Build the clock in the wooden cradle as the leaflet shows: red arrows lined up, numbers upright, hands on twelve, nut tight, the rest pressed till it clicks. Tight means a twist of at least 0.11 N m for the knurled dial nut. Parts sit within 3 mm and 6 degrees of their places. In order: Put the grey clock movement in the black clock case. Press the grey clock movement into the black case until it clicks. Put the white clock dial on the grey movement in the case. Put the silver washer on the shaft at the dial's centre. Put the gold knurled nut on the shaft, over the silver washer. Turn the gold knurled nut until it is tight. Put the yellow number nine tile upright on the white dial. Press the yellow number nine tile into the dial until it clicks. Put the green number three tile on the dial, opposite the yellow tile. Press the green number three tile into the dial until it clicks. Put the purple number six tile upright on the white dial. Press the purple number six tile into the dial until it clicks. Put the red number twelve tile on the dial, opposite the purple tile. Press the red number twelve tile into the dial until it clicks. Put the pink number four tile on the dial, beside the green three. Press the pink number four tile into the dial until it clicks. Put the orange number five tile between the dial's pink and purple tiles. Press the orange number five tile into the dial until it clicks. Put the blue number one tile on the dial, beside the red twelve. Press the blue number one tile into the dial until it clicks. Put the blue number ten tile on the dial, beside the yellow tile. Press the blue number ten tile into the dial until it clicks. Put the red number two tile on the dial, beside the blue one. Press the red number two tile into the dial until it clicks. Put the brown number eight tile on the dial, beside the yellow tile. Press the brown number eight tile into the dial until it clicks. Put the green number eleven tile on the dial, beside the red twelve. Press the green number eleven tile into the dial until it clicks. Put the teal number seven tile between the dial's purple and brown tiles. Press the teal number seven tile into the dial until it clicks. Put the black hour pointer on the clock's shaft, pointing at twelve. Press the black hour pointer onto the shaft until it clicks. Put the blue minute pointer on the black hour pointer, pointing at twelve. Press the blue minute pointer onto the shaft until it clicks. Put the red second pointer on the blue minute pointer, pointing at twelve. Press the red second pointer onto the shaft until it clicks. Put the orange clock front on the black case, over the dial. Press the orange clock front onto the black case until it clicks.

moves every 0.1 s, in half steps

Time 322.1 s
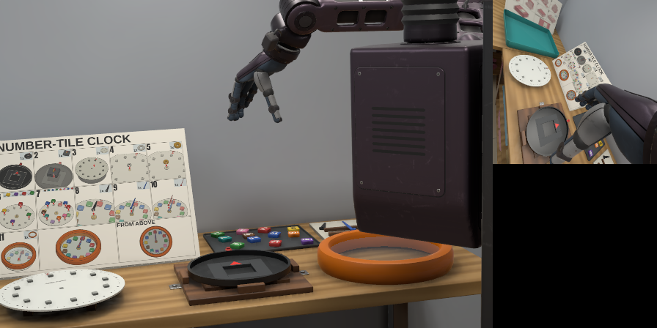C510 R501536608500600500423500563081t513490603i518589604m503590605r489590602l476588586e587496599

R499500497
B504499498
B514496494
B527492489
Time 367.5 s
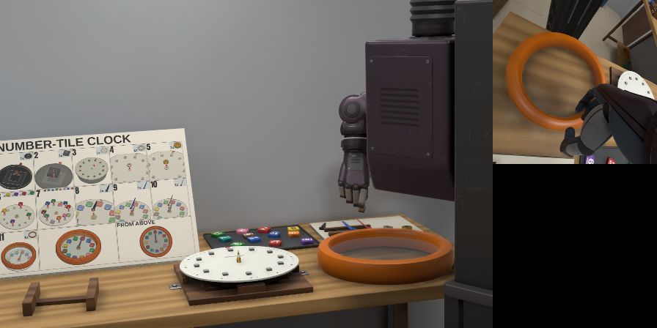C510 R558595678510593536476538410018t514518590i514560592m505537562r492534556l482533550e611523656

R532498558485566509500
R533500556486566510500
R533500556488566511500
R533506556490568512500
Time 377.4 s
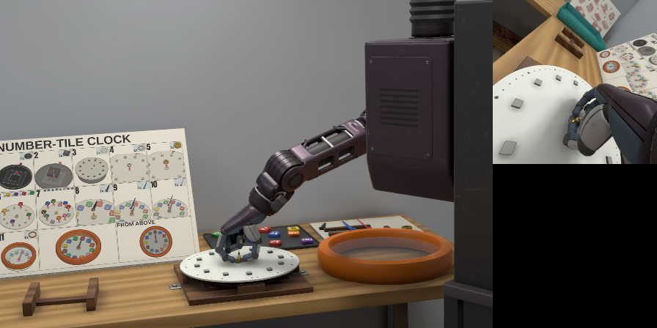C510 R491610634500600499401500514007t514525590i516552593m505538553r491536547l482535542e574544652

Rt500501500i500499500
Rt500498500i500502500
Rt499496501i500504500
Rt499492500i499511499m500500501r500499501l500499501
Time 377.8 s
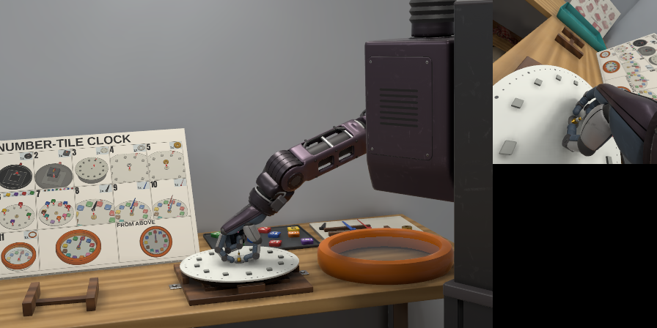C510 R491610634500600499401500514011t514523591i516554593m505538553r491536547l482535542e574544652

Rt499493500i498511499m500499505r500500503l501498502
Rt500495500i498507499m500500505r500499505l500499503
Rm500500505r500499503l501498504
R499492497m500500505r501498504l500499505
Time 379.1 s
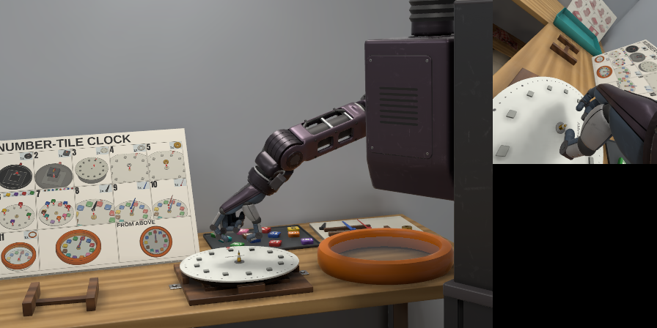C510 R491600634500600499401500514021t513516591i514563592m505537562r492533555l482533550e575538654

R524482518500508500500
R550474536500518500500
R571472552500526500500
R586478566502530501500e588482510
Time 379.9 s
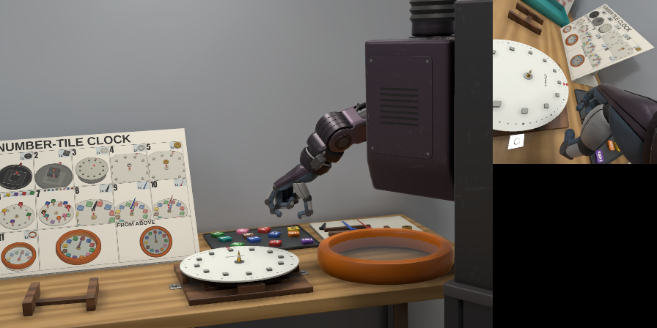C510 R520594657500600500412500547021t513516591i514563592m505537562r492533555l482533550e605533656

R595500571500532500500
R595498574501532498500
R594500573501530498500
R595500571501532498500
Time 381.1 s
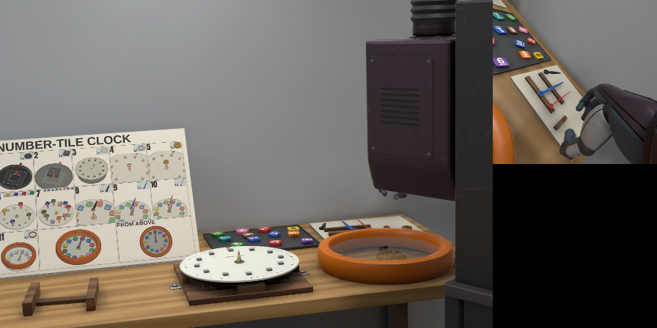C510 R578597702500600499462501593021t513516591i514563592m505537562r492533555l482533550e638528643

R558568543503530499500e481512512
R536562530501522498500
R519544514501514498500
R507520504
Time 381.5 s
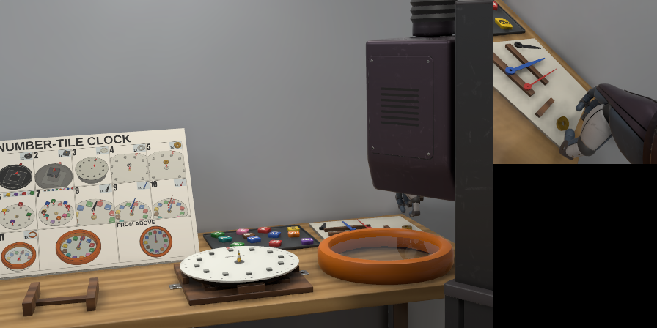C510 R587610709500600500478500598021t513516591i514563592m505537562r492533555l482533550e634531645

R503506499500502500500
hold
hold
R497498498
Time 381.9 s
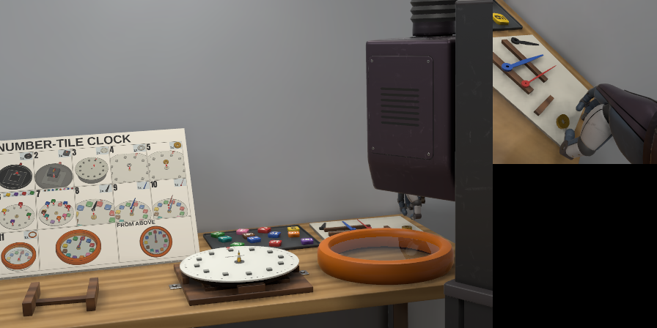C510 R588611709500600500479500598021t513516591i514563592m505537562r492533555l482533550e634531646

hold
hold
R497498498
hold
R497498498
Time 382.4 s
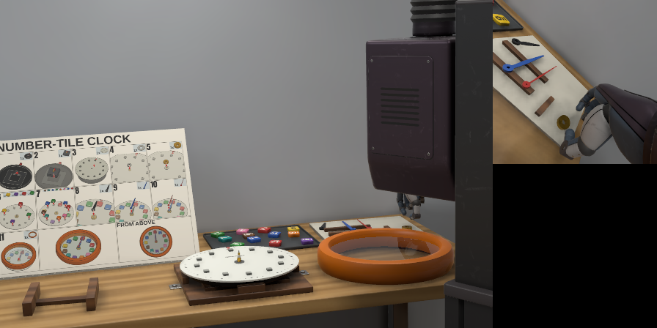C510 R588610709500600500479500598021t513516591i514563592m505537562r492533555l482533550e633531646

hold
hold
hold
R498508499
R496520500
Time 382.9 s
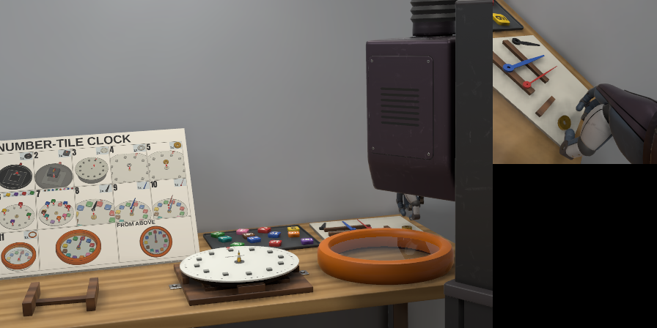C510 R587612710500600500479500598021t513516591i514563592m505537562r492533555l482533550e633531646

R494528499500502500500
R496532500
R497524498
R498514499
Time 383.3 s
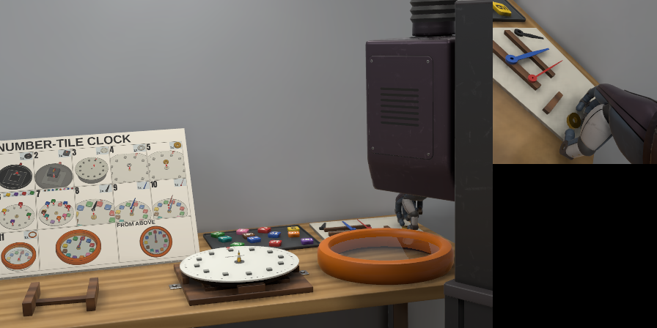C510 R586617710500600500480500598021t513516591i514563592m505537562r492533555l482533550e630534647

hold
R499502497
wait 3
Ri500499500
Rt501505500i501495500
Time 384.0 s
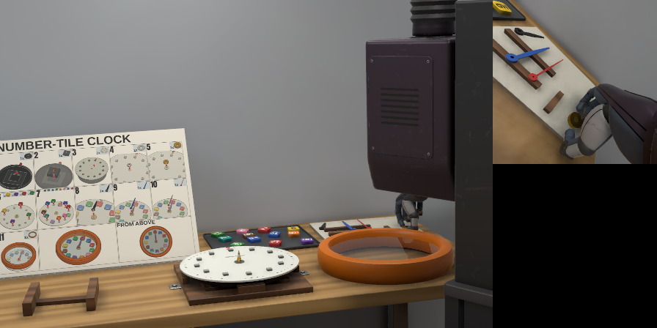C510 R586618710500600500480500598021t513516591i514563592m505537562r492533555l482533550e630535647

hold
Ri501495500
Ri500495500
Rt500501500i500495500
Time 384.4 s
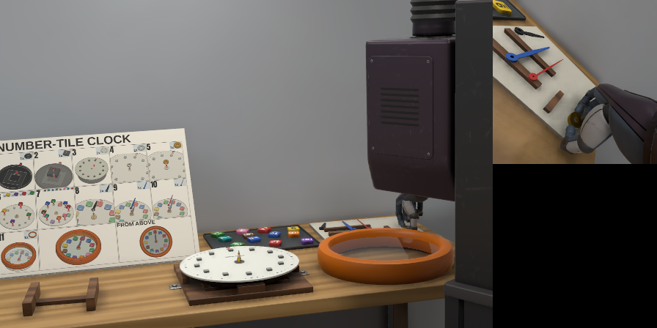C510 R587618710500600500480500598013t514521591i514556591m505537562r492533555l482533550e630535647

Rt500502500i500495500
Rt500503500i500495500
Rt500501499i500498499
Rt500505497i501495497m500500498r500501499l500500499
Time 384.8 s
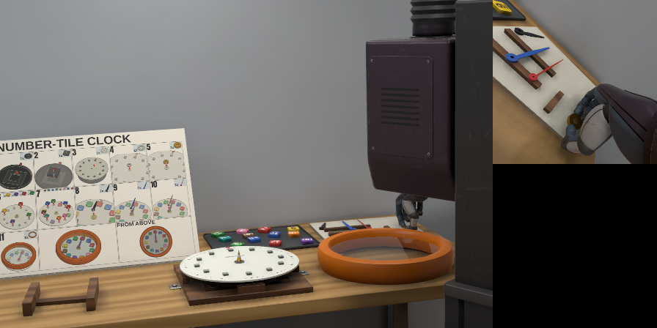C510 R587618710500600500480500598011t514521591i515554592m505537562r492533555l482533550e630535647

Rt501510496i502490495m500500497r500500497l500500498
R498496499t501511495i502489494
R497482498500498500500t500507497i501492496m500500497r500500498l501500498
R494464494502492501500t500504498i501495498r500500498l501501498
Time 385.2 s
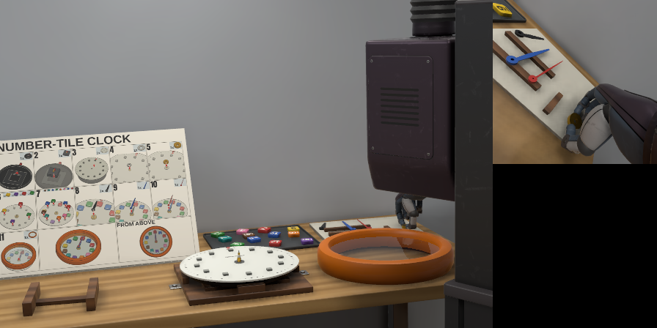C510 R586616709500600500479500598011t515522591i515554592m505537558r492534552l482533548e630534647

R485440486503480499500m500500497r500500498
R474420477500466500500r500500498l500500498
R457412466500452500500t500503498m500500497r500500498l500500498
R442418454500444500500t500505498i501493497r500500498
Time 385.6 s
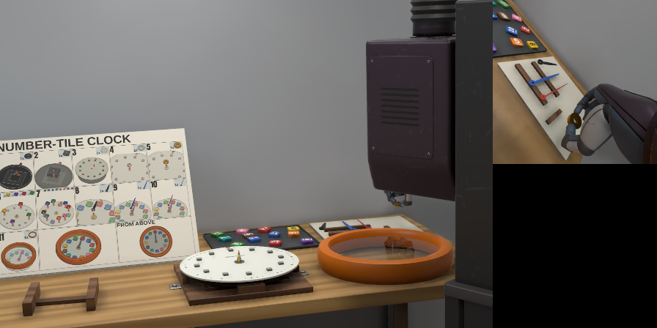C510 R580600704500600501454499589010t515523591i515555592m505537555r492533550l482533545e636529644

R426442442500442500500t500506497i501492496m500500498r500501498l500500498
R413470431500444500500t500507497i501491496m500501498l500501498
R408490425498446499500t500508496i502490495r500501499
R406496424497446501500t500509496i502489494r500501499e471500520
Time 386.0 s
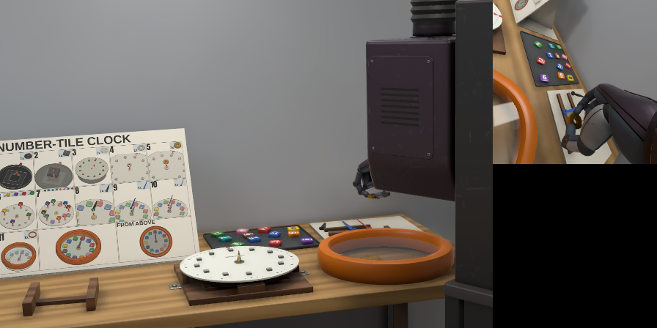C510 R562594690501600500423500564011t515523591i515555592m505538553r492534548l482534543e636527645

R408500425499448502500t500510496i502488494l500501499e462502523
R406498424499448502500e455500526
R406500424500448500500t500506497i502492496r499501499
R408500425500448500500t500505497
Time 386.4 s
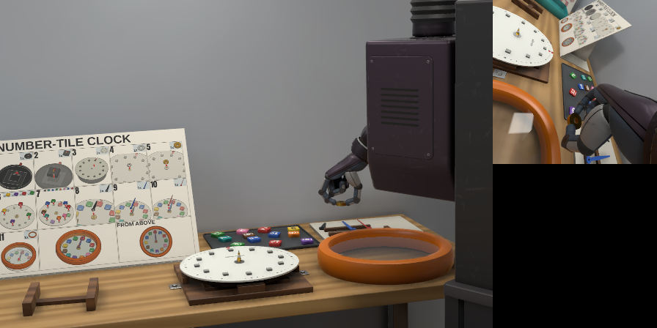C510 R543594675500600501405500531011t515522591i515554592m505538553r491536547l482535542e627527650

R408500425500450500500t500503498i501495497
R408498425500450500500
R406498424499448502500
R408500425499448502500
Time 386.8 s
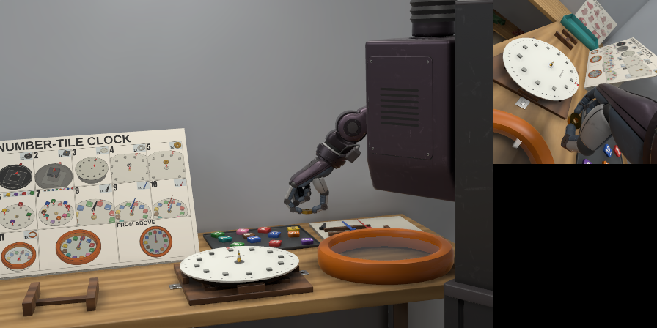C510 R524594660500600500400500494011t515523591i515555591m505538553r491536547l482535542e612530655

R408500425500450500500e408508515
R408498425500450500500e402510509
R408502425500448500500t499504498i501494497e395514502
R411510428500448500500t499505498i501493497
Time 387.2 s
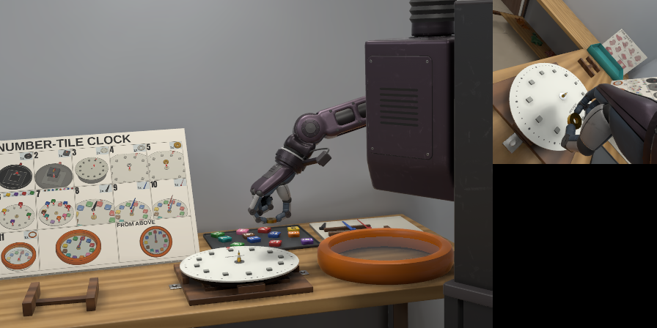C510 R505595645500600500409500459011t515523591i515555591m505538553r491536547l482535542e591532657

R418522432500450500500t500506497i502492496
R432530443499456502500t500507497i502491496
R453530459499468502500t500509496i502490495
R473522476502480501500t500510496i501488495
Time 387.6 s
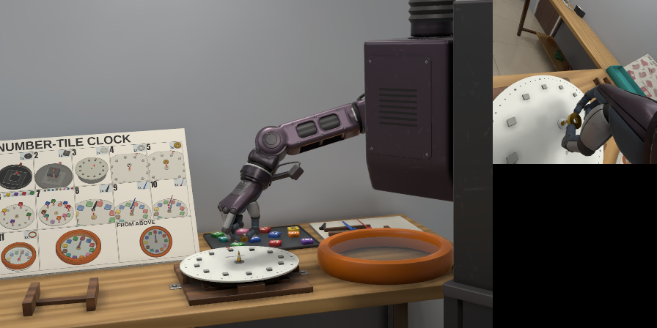C510 R492601635500600499424500435011t514523591i515555591m505538553r491536547l482535542e573539653

R489512488502490501500i502488494
Rt500506497i501491496
Rt500503498i501494497
hold
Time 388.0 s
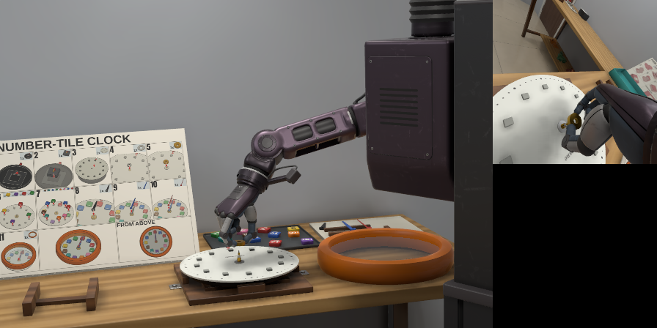C510 R491602634500600500426500433011t514522591i515554592m505538553r491536547l482535542e571541652

hold
hold
hold
R501500498
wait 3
R499510497
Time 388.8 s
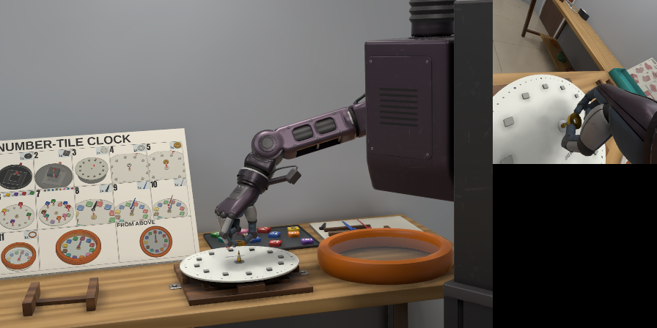C510 R492602634500600500426500433011t515522591i515554592m505538553r491536547l482535542e571541652

R499522497
R500528496
R499528497
R499524497e493506496
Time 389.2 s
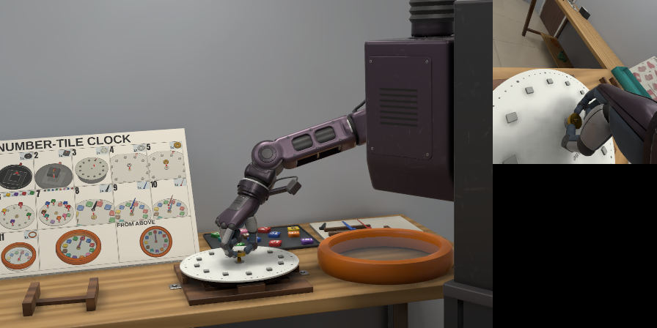C510 R492607634500600499426500433011t514523591i515554592m505538553r491536547l482535542e570544651

R499516497502502501500e497502498
R499508497t500505498i501493498
hold
hold
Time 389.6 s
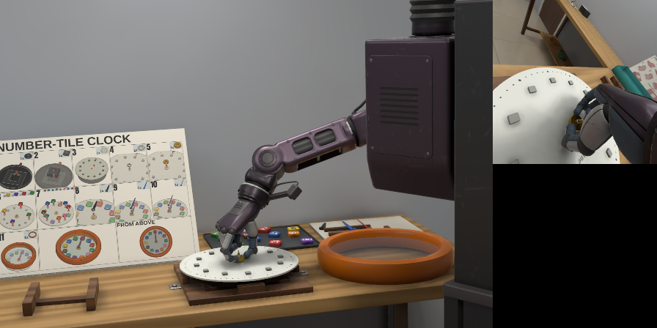C510 R491609634500600500425500434010t515523590i515553591m505538553r491536547l482535542e570544651

R500498500500510500500t500507497i502492496
R499498502500524500500t500509497i502491496
R499498502501544498500t500510496i502490495
R501498503501560498500t500511495i501488494
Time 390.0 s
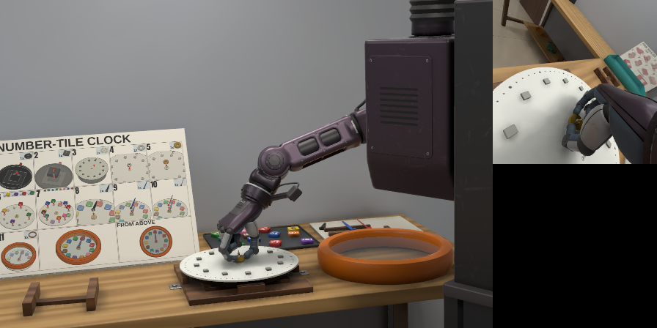C510 R491609634500600500416500446009t515524591i516553592m505538553r491536547l482535542e571542652

R502500501500572500500e524488510
R502500501500578500500t501511495e529522502
R503500502500584500500
R503500502500592500500
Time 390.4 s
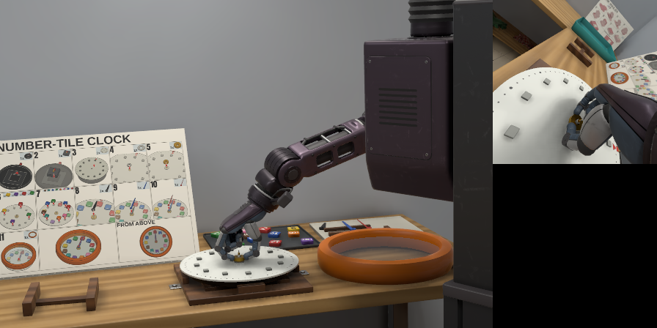C510 R491609634501600500400501496009t515524591i515554592m505538553r491536547l482535542e576545652

R505500503500602500500
R505500503500610500500
R508500503500612500500e452530472
R506502499500602500500e421468486
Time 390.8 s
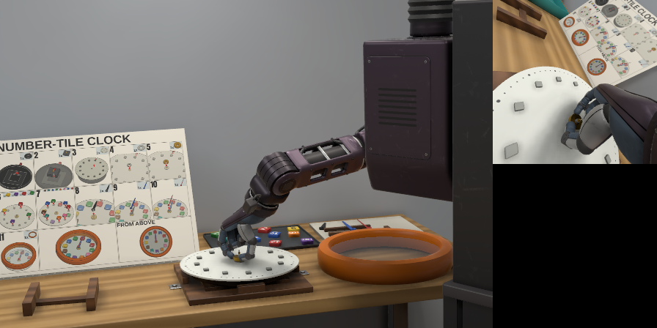C510 R491609634500600499430501571008t517525591i514554592m505538553r491536547l482535542e571555647

R508502498501586498500e401404497
R509500501501574498500t498509496i503486493e396380489
R511500502501574498500e397388468
R513500501502588497500e393406445
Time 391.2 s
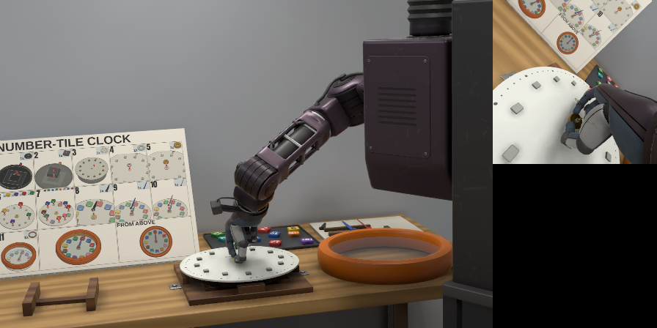C510 R490609634499600499477501597008t517525591i516554592m505538553r491536547l482535542e550534644

R512500500502600497500e399428427
R512500500501600498500e420456428
R511498497501584498500e446476443
R512498496501548498500e473492469
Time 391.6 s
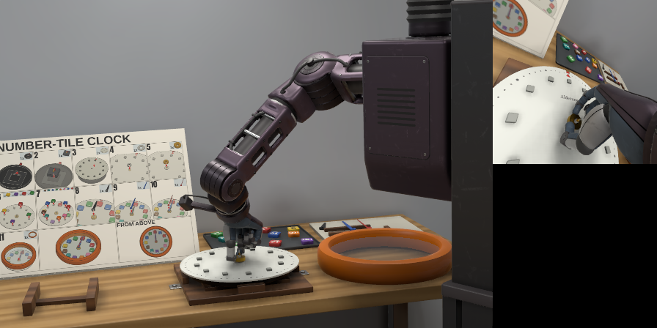C510 R491609635500600500538500593008t517524591i517553592m505538553r491536547l482535542e534524631

Re489500488
R510500495500504500500
hold
Rt497509496i501488493
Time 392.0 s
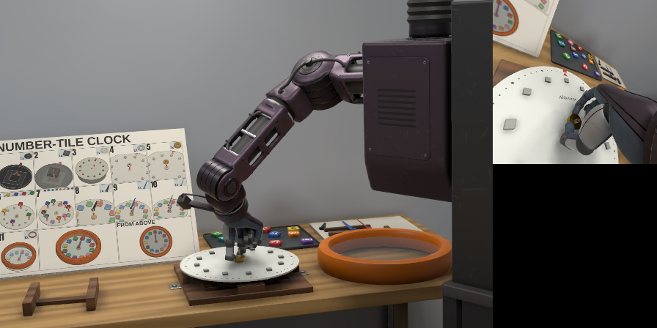C510 R491609635499600500541501591009t517524591i517553592m505538553r491536547l482535542e533524629

R510500495501492498500t498504498i500495497
R510500495501480498500t500499500i500501500
R509500496501448498500t499497500i499503500
R507500497501414498500t499495500i500505500e539490543
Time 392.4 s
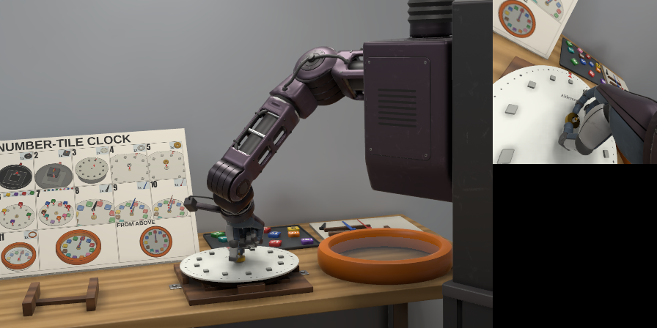C510 R492609635500600500525500597011t519522591i517554592m505538553r491536547l482535542e534522631

R504500498498392499500t497495501i499506500m500499503r500499502l500499501e560498562
R501502498498386499500t497498500i498504500m500499506r500498505l500498504
R499502497500384500500i498502499m500499506r500500504l500499503
R498500496499382502500t498501499i498500499m500500505r500500503l501499505
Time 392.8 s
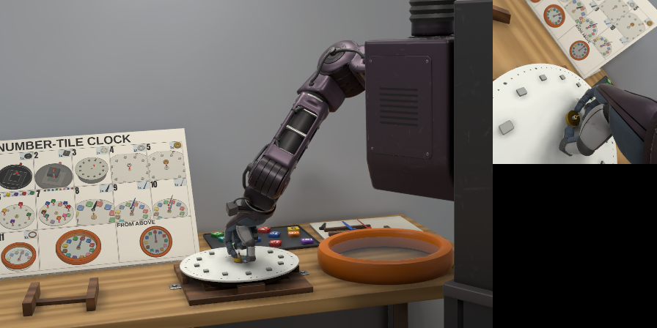C510 R492609635500600500440500580017t515519591i515559592m505536559r491535551l481534546e546520642

R499498497499384502500m500500504
R501498498500384500500r500500502l501499503e597532556
R501498498500384500500t500501500
R499498502499386502500r500500502l500500502
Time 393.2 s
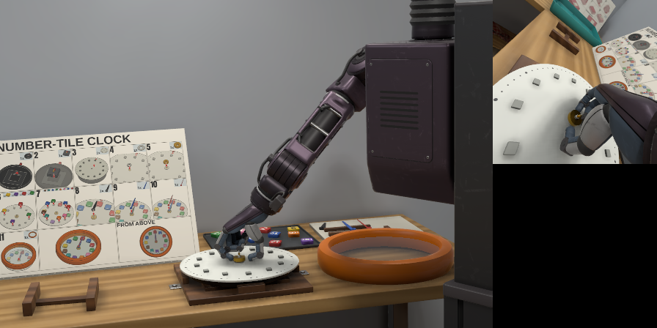C510 R492610635501600500401501512016t514519591i514559591m505537562r491535553l482533549e561522651

R497494498499410502500l500500501
R495494497501444503500
R499498497499466502500r500500501
R501498498499474502500e489498495
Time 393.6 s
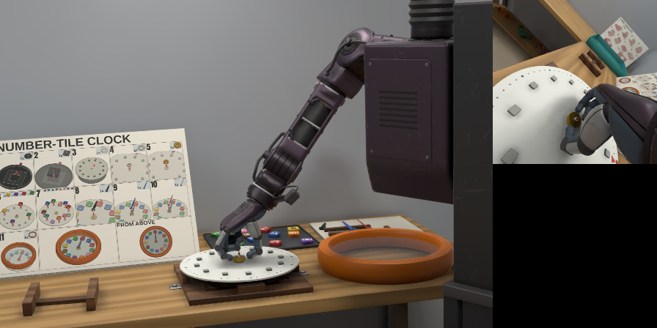C510 R491609635499600500404499471015t514520591i514559591m505537562r491535555l482533550e555514648

R501498498500476500500r500499501e497506501
R501500498501476498500
R501502498501474498500
R499500497500480500500
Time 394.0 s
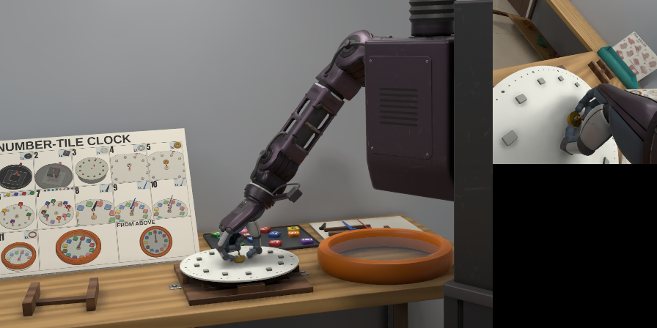C510 R492609635500600500410500457015t514520591i514559591m505537562r491534555l482533550e555516648

R499498497500490500500
hold
R499498497
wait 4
R498500496
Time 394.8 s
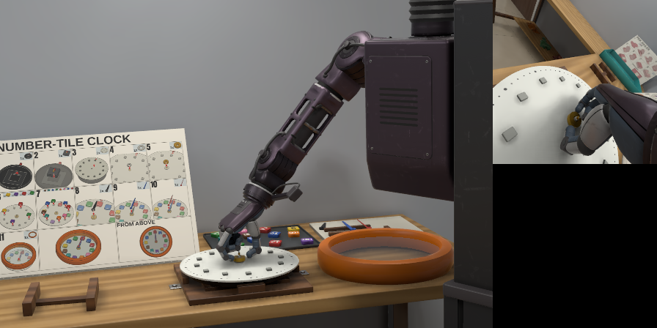C510 R492609635500600500412500453015t514520591i514559591m505537562r491534555l482533550e555516648

hold
hold
hold
R499498497500512500500t500505500i500495500
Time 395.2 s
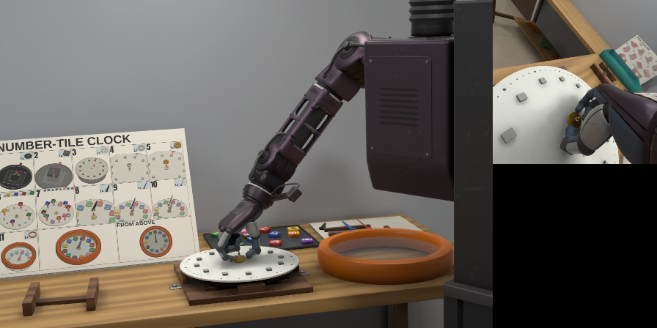C510 R491609634500600500411500454015t514520591i514559591m505537562r491534555l482533550e555516648

R501498498500528500500
R499498497502558501500i500495500
R499498497502588501500t500498500i500499500
R500498500500604500500t500502498i501496498r500500499e505504503
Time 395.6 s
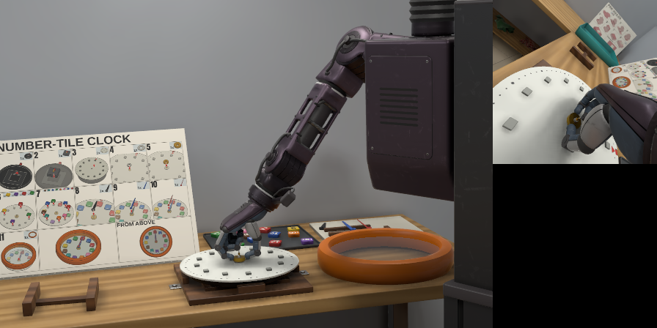C510 R491609634499600500400499500011t514523591i514555592m505537562r491534555l482533550e555514647

R500500500500608500500t501507496i502492496m500500497r500500497l501500498e516544512
R503502499501606498500t501509496i502490495
R506502499501608498500t501508497i501493497e502580501
R506502499501608498500i501491496m500500497r500500498l501500498
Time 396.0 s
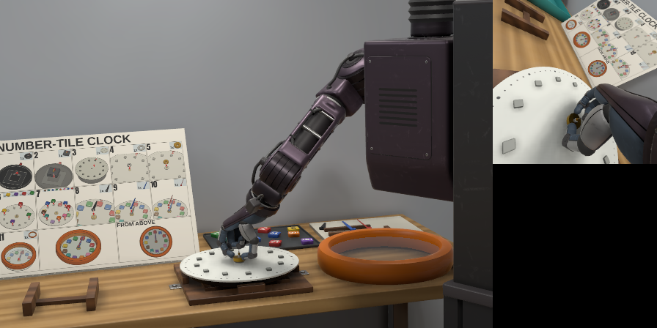C510 R491609634499600500421500562009t514524590i515555591m505537559r491534553l482533548e556524648

R507502500501610498500t501508497r500500498e457548471
R507502497501608498500i501489496m500500497r500500498l500500498e430506454
R507502497501608498500t499508496m500500497r500500498l500500498e417482441
R507502497503608499500r500500498e414472430
